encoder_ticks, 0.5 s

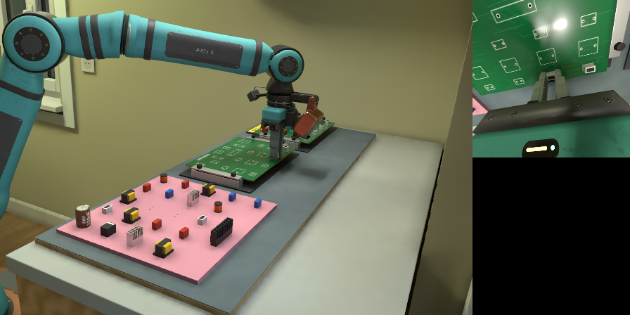R joints -29 18 80 0 82 38, 745 377 52, 0 0 -100, 15 99 0, 16. Camera 975 -674 409, -29 90 -33, 95 32 5
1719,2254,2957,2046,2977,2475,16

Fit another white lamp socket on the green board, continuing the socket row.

1719,2254,2953,2046,2982,2475,27
